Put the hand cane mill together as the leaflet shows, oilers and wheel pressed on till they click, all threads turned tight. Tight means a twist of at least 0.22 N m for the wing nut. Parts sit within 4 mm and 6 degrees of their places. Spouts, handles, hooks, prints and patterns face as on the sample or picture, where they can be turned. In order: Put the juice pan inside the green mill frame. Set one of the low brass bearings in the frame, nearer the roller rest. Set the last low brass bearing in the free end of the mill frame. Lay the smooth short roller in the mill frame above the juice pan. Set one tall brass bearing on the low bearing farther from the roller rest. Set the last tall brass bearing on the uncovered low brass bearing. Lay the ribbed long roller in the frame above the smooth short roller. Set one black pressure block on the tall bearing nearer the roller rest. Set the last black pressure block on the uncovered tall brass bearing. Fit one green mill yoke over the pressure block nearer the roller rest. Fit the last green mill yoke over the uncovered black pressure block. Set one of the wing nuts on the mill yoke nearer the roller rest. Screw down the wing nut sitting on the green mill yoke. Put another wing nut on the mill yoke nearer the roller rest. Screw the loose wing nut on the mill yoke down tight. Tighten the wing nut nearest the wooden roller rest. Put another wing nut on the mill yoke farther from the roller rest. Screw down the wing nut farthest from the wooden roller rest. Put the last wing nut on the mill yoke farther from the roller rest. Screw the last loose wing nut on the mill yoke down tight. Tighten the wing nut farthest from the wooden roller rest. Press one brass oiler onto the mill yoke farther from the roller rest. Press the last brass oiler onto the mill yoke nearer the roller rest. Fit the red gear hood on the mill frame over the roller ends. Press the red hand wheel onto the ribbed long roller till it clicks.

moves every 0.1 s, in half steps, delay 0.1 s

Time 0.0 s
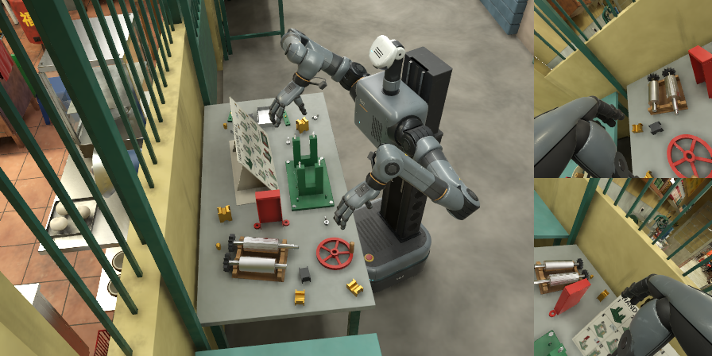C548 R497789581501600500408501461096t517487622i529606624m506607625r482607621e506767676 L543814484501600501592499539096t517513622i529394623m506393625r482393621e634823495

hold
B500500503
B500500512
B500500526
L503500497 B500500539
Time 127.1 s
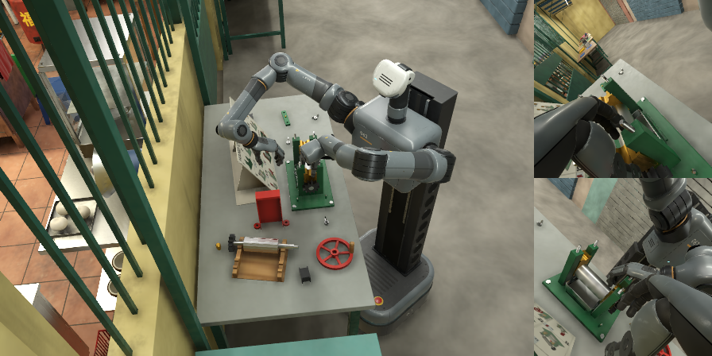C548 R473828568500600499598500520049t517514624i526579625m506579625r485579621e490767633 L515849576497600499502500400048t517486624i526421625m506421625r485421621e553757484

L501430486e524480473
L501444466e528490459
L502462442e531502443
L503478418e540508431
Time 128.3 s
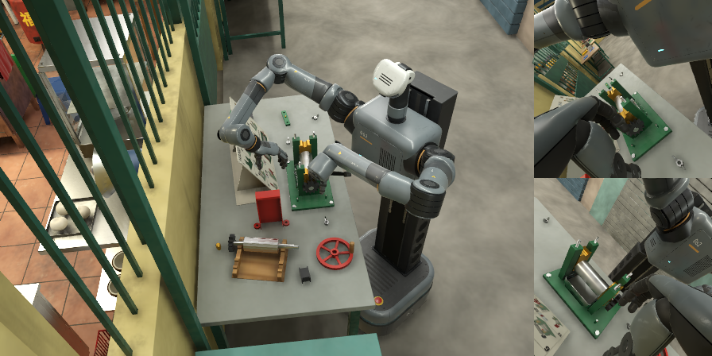C548 R476828558498600497595502531068t517504624i527589625m506589625r484590621e486766625 L521825527496600500502500400048t517486624i526421625m506421625r485421621e588759448

R518502408497466503500 L526434422
R514506403498464501500 L527426432499498498500
R508510406498464501500 L527422439499494498500
R498516409498466501500 L526422450499488498500e562482501
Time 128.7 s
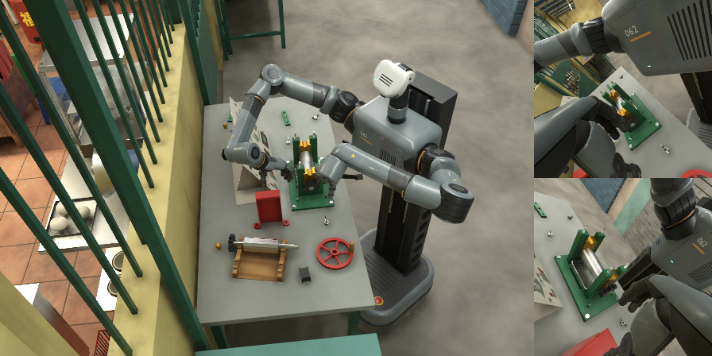C548 R478829537498600496583504555069t517504624i527589625m506590625r484590621e480765604 L527810511497600500504500400048t517486624i526421625m506421625r485421621e604759444

R489522411497466503500 L524426460499482498500
R480530418498464504500 L522432469499474498500
R470538426498464504500 L518440478502468499500
R461546436500464503500 L516444485502466499500
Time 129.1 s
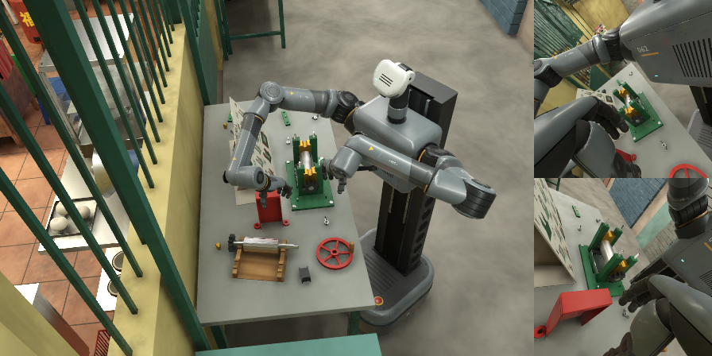C548 R475835521498600495568505573069t517504624i527589625m506590625r484590621e479767587 L532796504497600499519500402048t517486624i526421625m506421625r485421621e613756445

R455554449500466503500e512526426 L515444487499464498500
R451562462498466504500 L514444491499464498500
R449566472499464506500 L513444497502464499500
R452574482501464504500 L513442500502464499500
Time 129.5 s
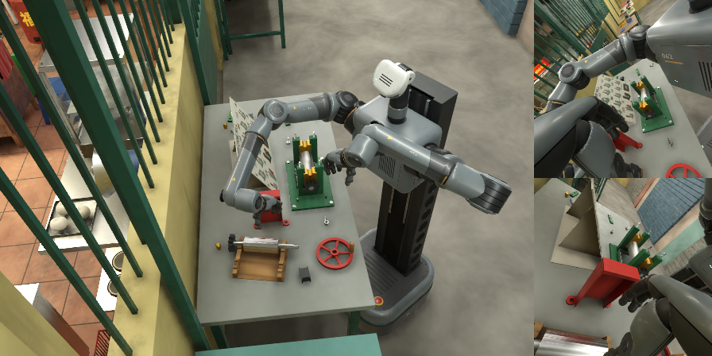C548 R465849509498600494543506590069t517504624i527589625m506590625r484590621e481776566 L535783501498600499548500412048t517486624i526421625m506421625r485421621e625754447

R459576487504466502500 L511444504500464500500e530484517
R467572494506470501500 L510444510500464500500
R475562497506476501500 L509444514502462499500
R483544501506482501500 L506446521502462499500
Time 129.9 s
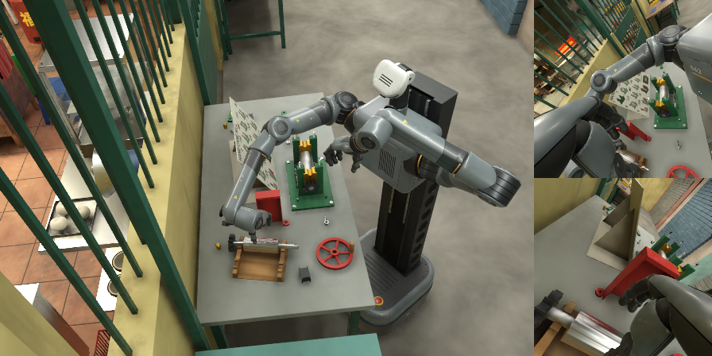C548 R458864507500600497522503598069t517504624i527589625m506590625r484590621e484786558 L537770503499600499571499429048t517486624i526421625m506421625r485421621e630751450

R490528500506490501500 L502450527500464500500
R496512501503496500500 L498454533501464502500
L496458537503464500500
L495466538502468499500
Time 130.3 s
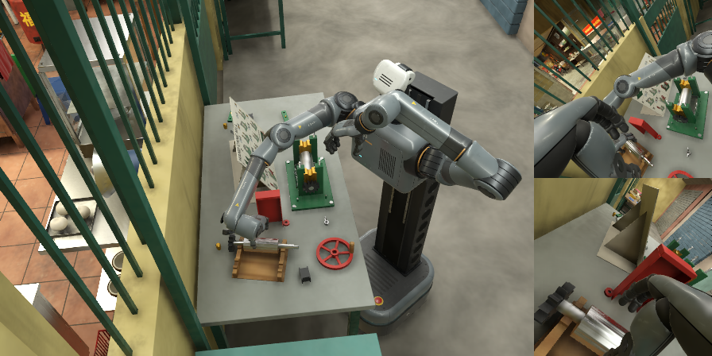C548 R457868507500600500517500599069t517504624i527589625m506590625r484590621e485789555 L537760509499600499587500451048t517486624i526421625m506421625r485421621e629746454

L492474538500472500500
L493482529500478500500
L495490517500486500500e496482514
L498496507
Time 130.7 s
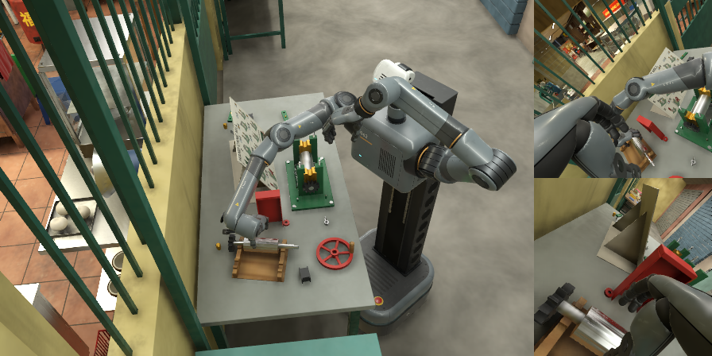C548 R456868507500600500517500599069t517504624i527589625m506590625r484590621e485789556 L536756515500600499594500466048t517486624i526421625m506421625r485421621e626742456

hold
hold
L500500500
hold
R500500500
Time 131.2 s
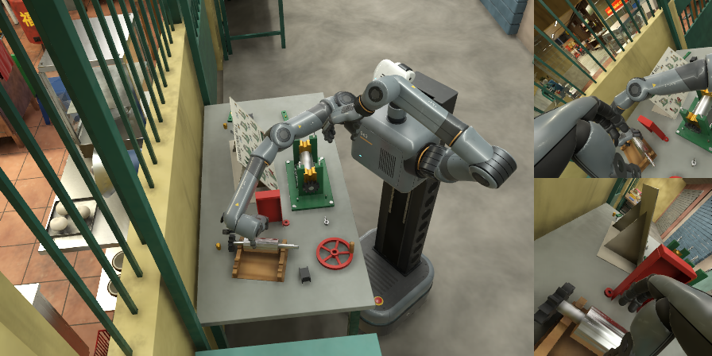C548 R456868507500600500517500599069t517504624i527589625m506590625r484590621e485789556 L536756516500600499594500467048t517486624i526421625m506421625r485421621e626740457

Lt500501500i500499500
Lt500506501i501492501m500496501r500506499
Lt500516501i502483501m500486501r502525487
Lt500523499i502480499m500478500r503535468
Lt500520497i502482497m500478499r502530455
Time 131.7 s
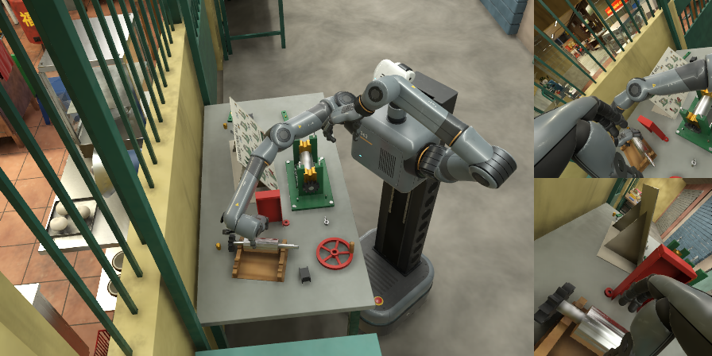C548 R456868507500600500517500599069t517504624i527589625m506590625r484590621e485789555 L536756516500600499594500467079t517501625i528404626m506407626r487447606e626740457

Lr500512464
Lm500493499r500503479
hold
Lr500500496
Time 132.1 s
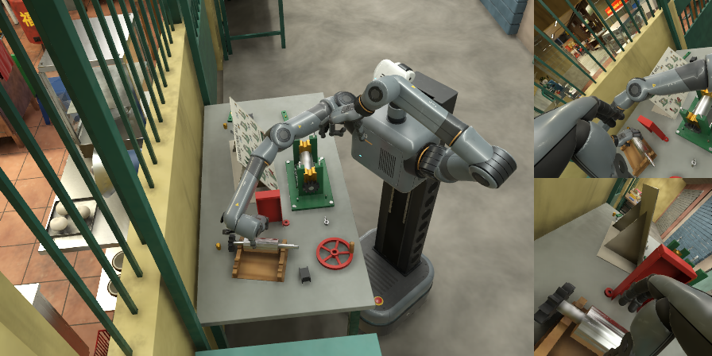C548 R457868507500600500517500599069t517504624i527589625m506590625r484590621e485789555 L536756516500600499594500467096t517512622i529394623m506393625r487460568e626740457

hold
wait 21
R500508500500498500500
R501516502
R501528502500498500500
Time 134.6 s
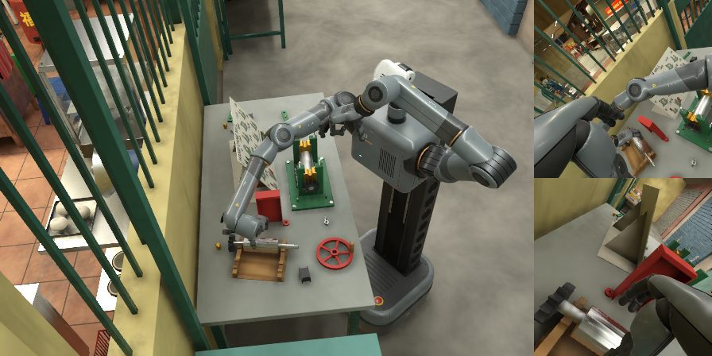C548 R457869507500600500516500599069t517504624i527589625m506590625r484590621e485790555 L536756516500600499594500467096t517513622i529394623m506393625r487460566e626740457

R500534500500498500500
R500536500
R500534500500498500500
R501532502
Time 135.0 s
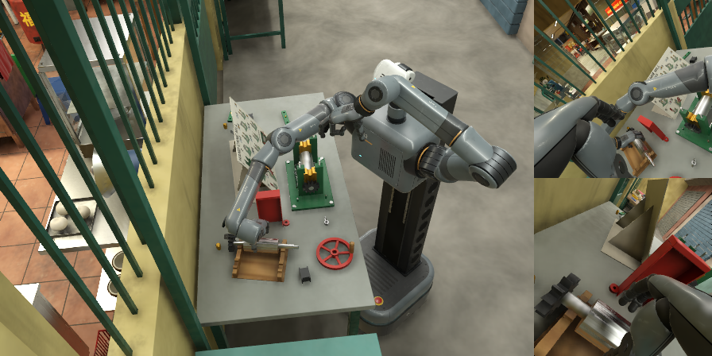C548 R457876507500600500515500599069t517504624i527589625m506590625r484590621e486794554 L536756516500600499594500467096t517513622i529394623m506393625r487460566e626740457

R501528502
R500520500
R498514501
hold
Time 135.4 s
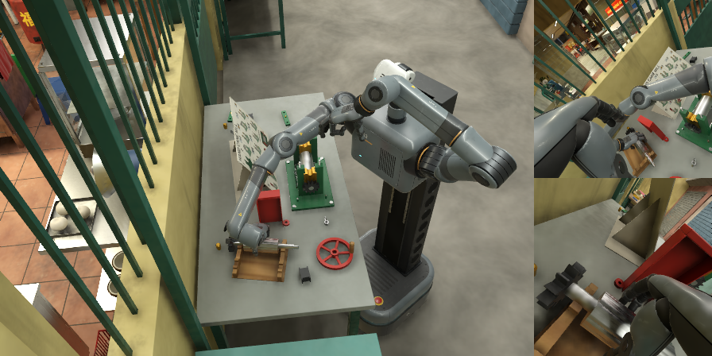C548 R457882507500600500515500599069t517504624i527589625m506590625r484590621e487798553 L536756516500600499594500467096t517513622i529394623m506393625r487460566e626740457

hold
Rt500502500m500497500r500497500
Rt500504500i500498500m500495500r500495500
Rt500504500r500495500
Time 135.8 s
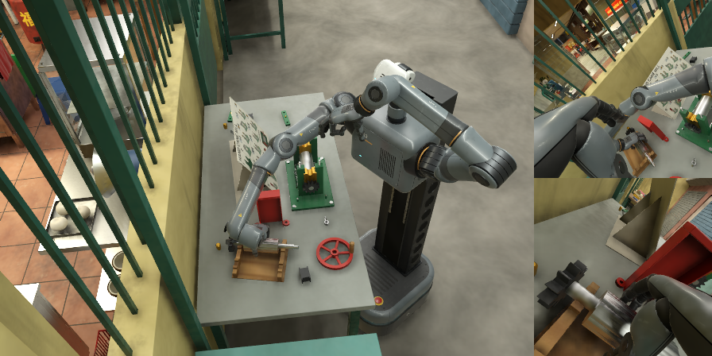C548 R457882507500600500515500599066t517505624i527589625m506587625r484588621e487798553 L536756516500600499594500467096t517513622i529394623m506393625r487460566e626740457

Rt500504500m500495500r500495500
Rt500504500i500498500m500495500r500495500
Ri500498500m500495500r500495500
Rt500504500i500498500m500495500r500495500
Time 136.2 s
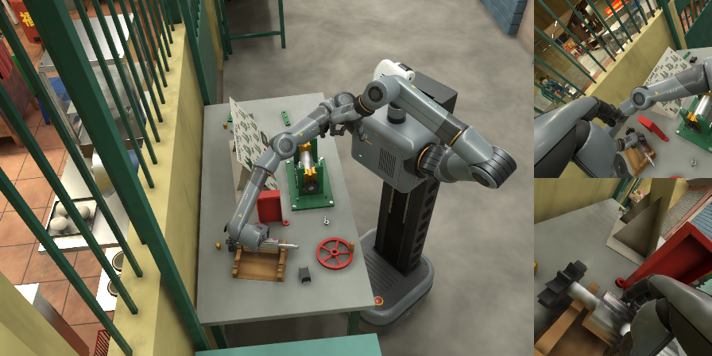C548 R457882507500600500515500599057t517510624i527586625m506581625r484581621e487798553 L536756516500600499594500467096t517513622i529394623m506393625r487460566e626740457

Rt500504500i500497500m500495500r500495500
Rt500499500m500499500r500495500
Ri500497500r500501500
Ri500497500
Ri500497500
Ri500496500
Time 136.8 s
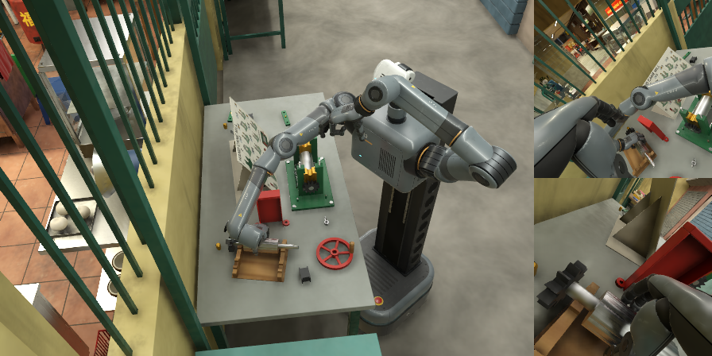C548 R457882507500600500514500599055t517509624i527582625m506579625r484580621e487798553 L536756516500600499594500467096t517513622i529394623m506393625r487460566e626740457

Ri500495500
Ri500495500
Rt500501500i500499500
Rt501520498i499489498m500494499r500497500
Rt503539491i498479495m500488497r500495499
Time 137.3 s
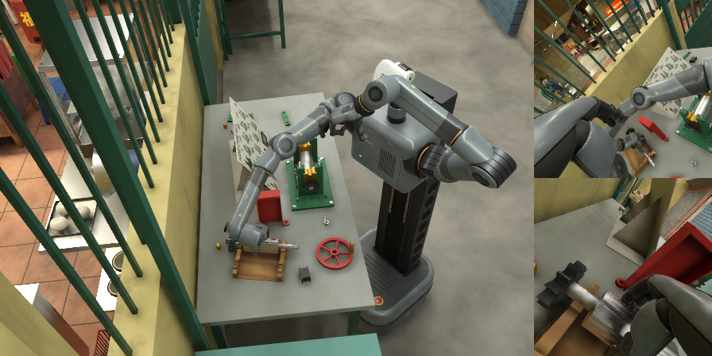C548 R457882507500600500515500599051t517511624i526578625m506578625r485579621e487798553 L536756516500600499594500467096t517513622i529394623m506393625r487460566e626740457

Rt505551482i498471491m500484495r501493499
R500494500i498471491r501493499
R501484502t505550481i497468490m500482495
R500464500
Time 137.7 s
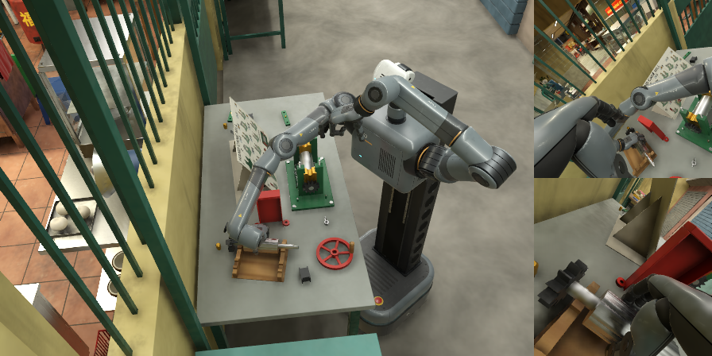C548 R457882507500600500514500599047t517513624i526577625m506577625r485578621e487798553 L535756516500600499594500467096t517513622i529394623m506393625r487460566e626740457

R497440500500496500500
R498416501499490498500
R503392503499482498500
R510380502496474498500
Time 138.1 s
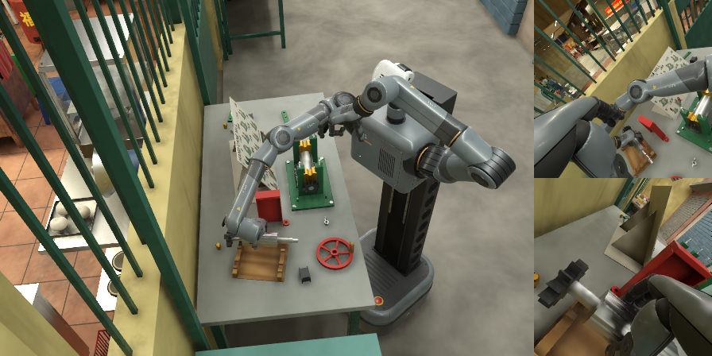C548 R456871507501600500509500600047t516513624i526577625m506577625r485578621e485791555 L535756516500600499594500467096t517513622i529394623m506393625r487460566e626740457

R518382503496468498500
R529390504497464497500e502414534
R542394504496462495500e506418536
R557400503496462495500e509428536
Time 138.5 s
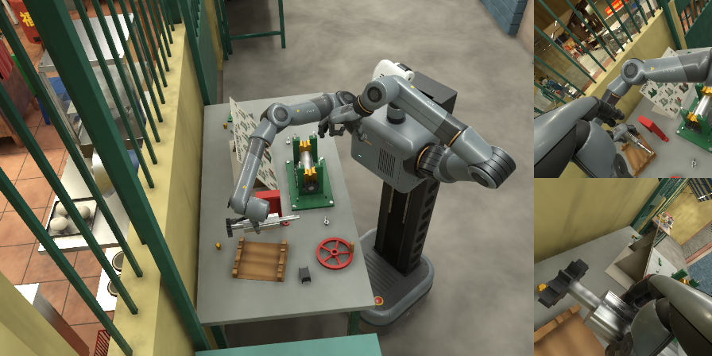C548 R462845508503600497480503598047t516513624i526577625m506577625r485578621e484768565 L535756516500600499594500467096t517513622i529394623m506393625r487460566e626740457

R565404504496464495500e514434535
R573412505497464497500e515440534
R579418505497464497500e515446531
R576428508496466495500e517452527
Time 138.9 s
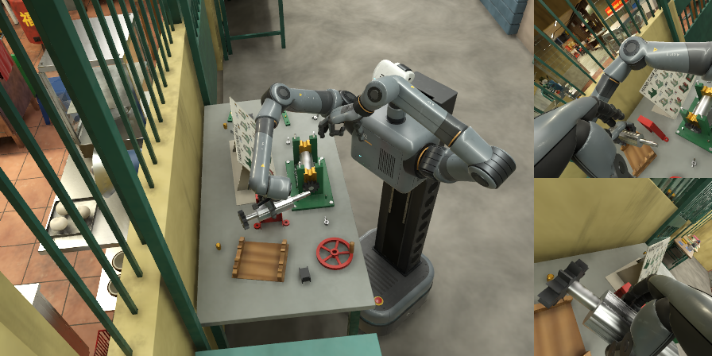C548 R475829509506600496457506590047t516513624i526577625m506577625r485578621e486758571 L535756516500600499594500467096t517513622i529394623m506393625r487460566e626740457

R568438507496470495500t507550481r500492499e526448523
R551454505497478497500e526458513
R534468503500486497500e516476507
R517482502e505492503
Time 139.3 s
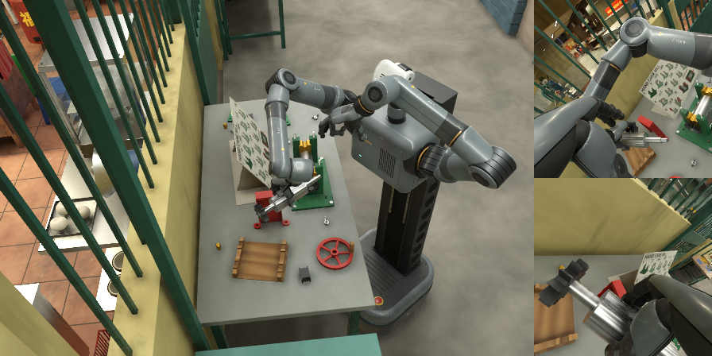C548 R488818510509599496439509579047t517513624i526577625m506577625r485578621e492747577 L536756516500600499594500467096t517513622i529394623m506393625r487460566e626740457

Re501498502
hold
hold
hold
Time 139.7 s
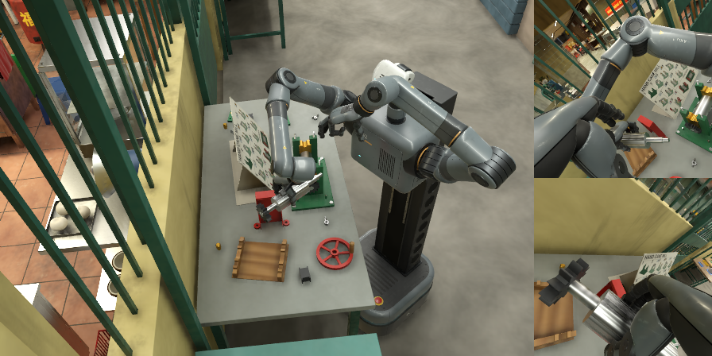C548 R489818510510599496439509579047t517513624i526577625m506577625r485578621e492747577 L535756516500600499594500467096t517513622i529394623m506393625r487460566e626740457

hold
R504490502
hold
R503490500
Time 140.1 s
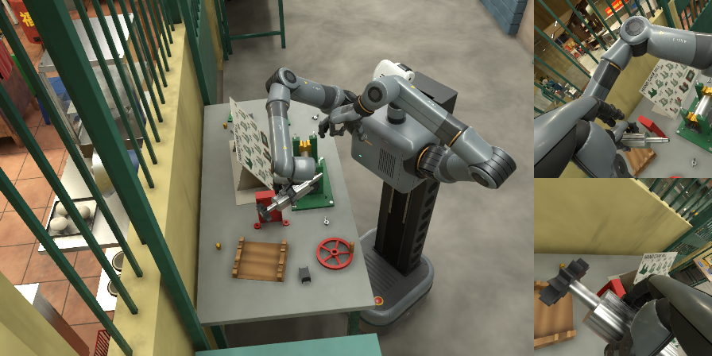C548 R489818510510599496439509579047t517513624i526577625m506577625r485578621e492747577 L535756516500600499594500467096t517513622i529394623m506393625r487460566e626740457

hold
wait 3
B500500504
B500500516
B500500532
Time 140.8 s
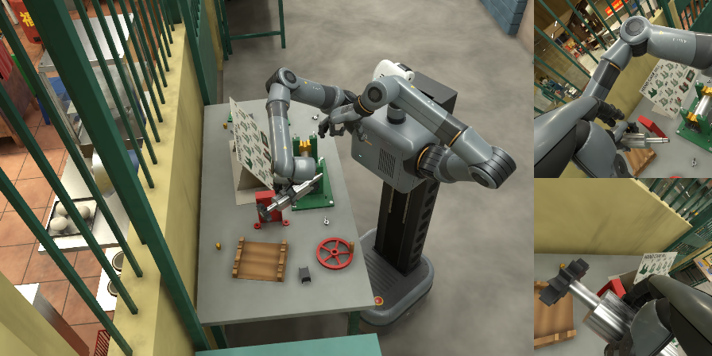C548 R489818509510599496439509578047t517513624i526577625m506577625r485578621e492747575 L536756515500600499595500468096t517513622i529394623m506393625r487460566e628740458

R506490498500498500500 B500500548
L509498495501498502500 B500500559
R507490496 B500500567
B500500571
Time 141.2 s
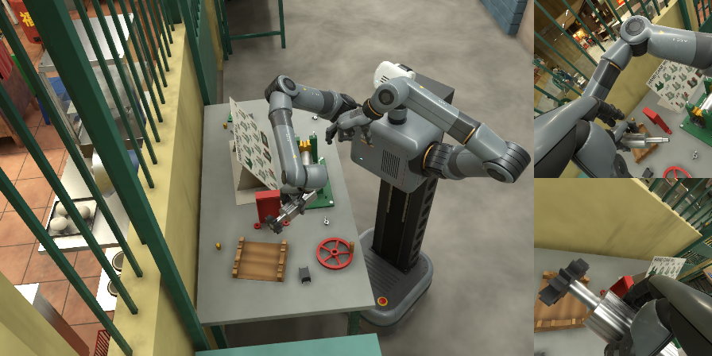C548 R499818494510599497427509568047t517513624i526577625m506577625r485578621e491747557 L544756506500600499599500483096t517513622i529394623m506393625r487460566e645741464

B500500572
Rt504551480 B500500569
B500500562
B500500552
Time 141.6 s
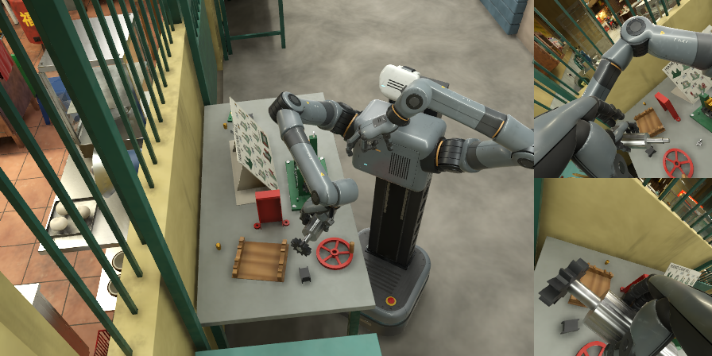C548 R516818474511599500414509551047t517513624i526577625m506577625r485578621e495747535 L557756497500600499600500504096t517513622i529394623m506393625r487460566e665741476

B500500539
B500500523
R497492505 L497500505 B499500508
R495492507 L495500507500502500500 B495500500
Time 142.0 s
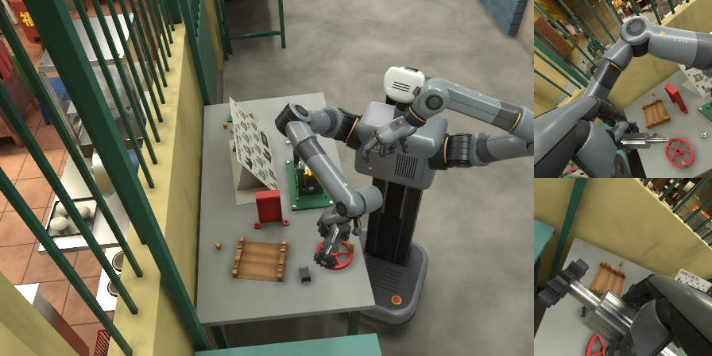C548 R527818466510599501410509542047t516513624i526577625m506577625r485578621e498747527 L565756493500600499599500514096t517513622i529394623m506393625r487460566e672741482

B486500498
B476500498
R508486509 B466500499
B458500499
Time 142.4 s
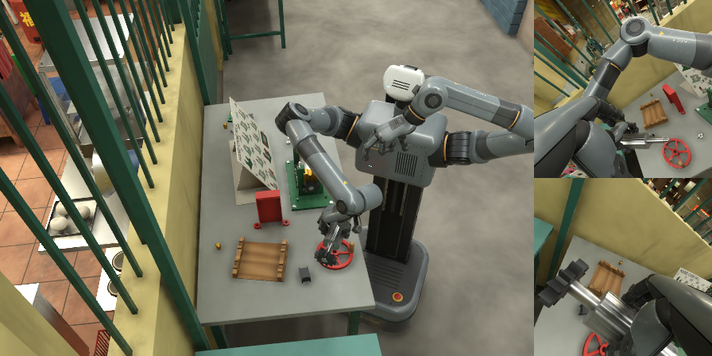C548 R528819473511599501410509542047t516513624i526577625m506577625r485578621e502747536 L567756499500600500599500513096t517513622i529394623m506393625r487460566e676741491

B451500499
B445500499
B439500499
L504498505 B435500499
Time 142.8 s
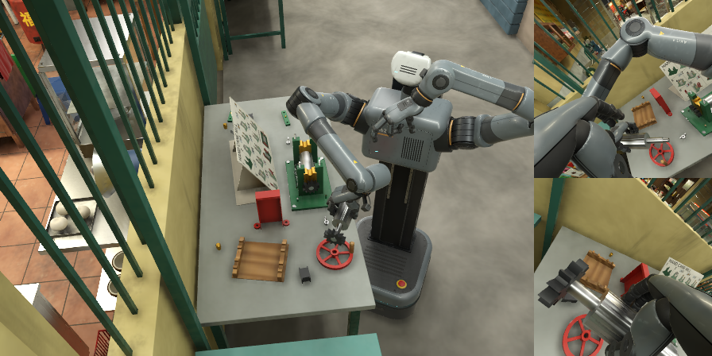C548 R537818491511599501410509542047t516513624i526577625m506577625r485578621e509747552 L576756517500600500599500513096t517513622i529394623m506393625r487460566e683741505

B433500499
B432500499
B432500499
B433500499
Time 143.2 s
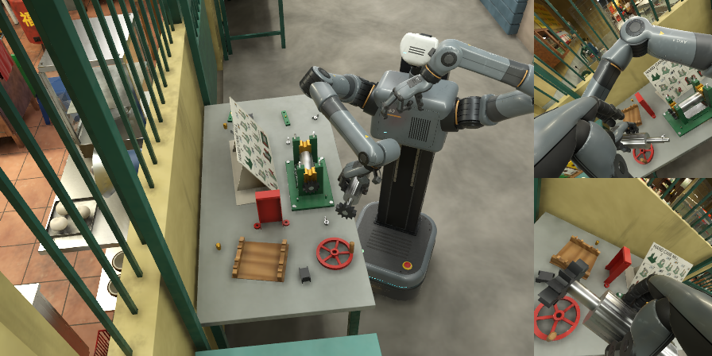C548 R550818517511599501410509542047t516513624i526577625m506577625r485578621e522747578 L589756543500600499599500513096t517513622i529394623m506393625r487460566e696741531

Rt506550481i497469491 B436500499
B440500500
B446500500
B453500500
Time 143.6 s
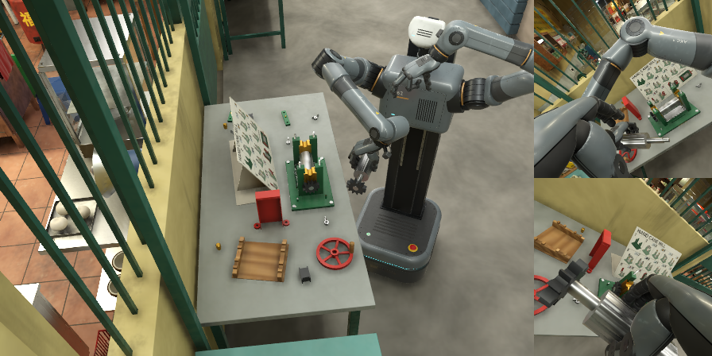C548 R563818546510599501410509543047t516513624i526577625m506577625r485578621e537747609 L602755572500600499599500513096t517513622i529394623m506393625r487460566e711741562

B460500499
B469500499
B478500499
B487500500
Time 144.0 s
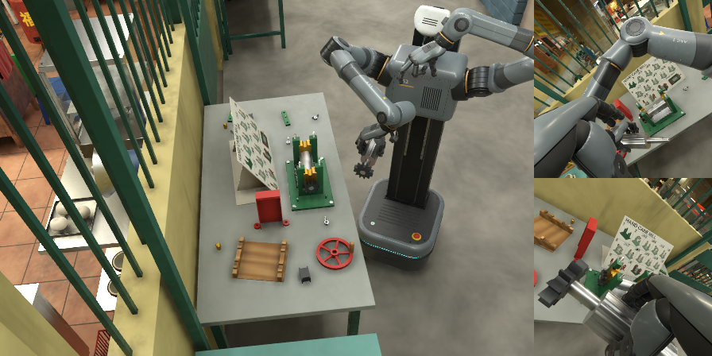C548 R570818560510599500410509543047t516513624i526577625m506577625r485578621e543747622 L609755586500600499599500512096t517513622i529394623m506393625r487460566e717741574

B496500499
B500500492
B501500480
R497492503 B500500466
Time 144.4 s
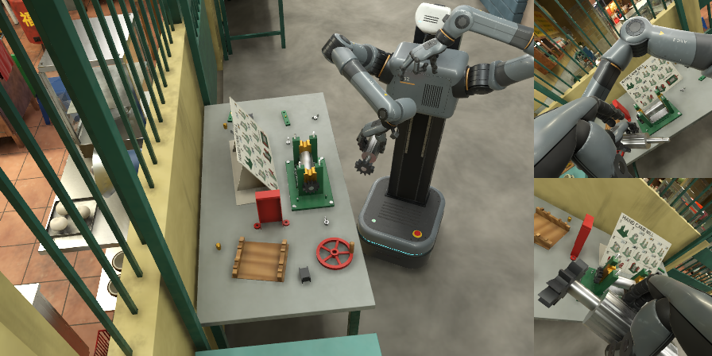C548 R570818562510599501411509544047t516513624i526577625m506577625r485578621e543747625 L609756588500600499599500511096t517513622i529394623m506393625r487460566e715741573

L499498508 B500500454
B500500444
R499490506500502500500 L498498507 B500500437
B500500430
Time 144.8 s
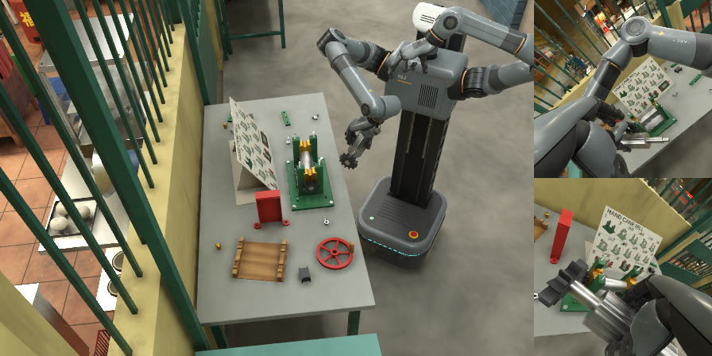C548 R558818572510599499417509555047t517513624i526577625m506577625r485578621e539747636 L601756593500600499600500499096t517513622i529394623m506393625r487460566e705741566

R501492502 B500500426
B500500423
B500500422
B500500423
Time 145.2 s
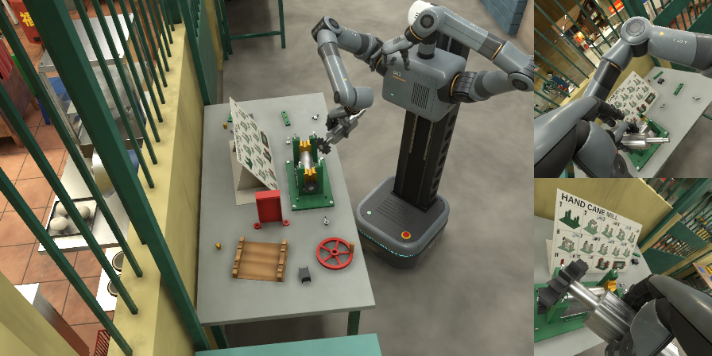C548 R540818596510599497433509574047t517513624i526577625m506577625r485578621e537747666 L585756605500600500597500474096t517513622i529394623m506393625r487460566e677740553

B500500426
B500500432
B500500439
B500500448
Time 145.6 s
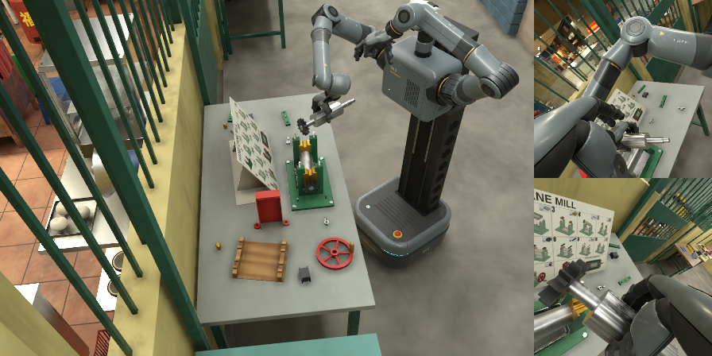C548 R528818620509599495451509587047t517513624i526577625m506577625r485578621e541747688 L575756619500600500589500454096t517513622i529394623m506393625r487460566e654740548

B500500458
R504490499 B500500470
R503490497 B500500482
R503490495 L505500496 B501500495
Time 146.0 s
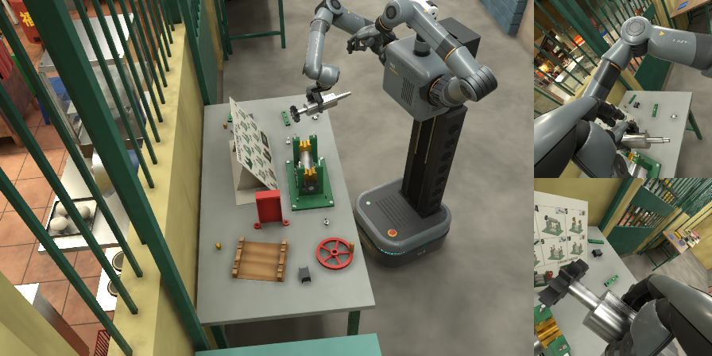C548 R525818634508599494461509592047t517513624i526577625m506577625r485578621e544747698 L571756628500600499583500444096t517513622i529394623m506393625r487460566e643740547

B509500509
B523500523
Rt507550480r500492498 L499500496 B538501537
R491498492 B548502548
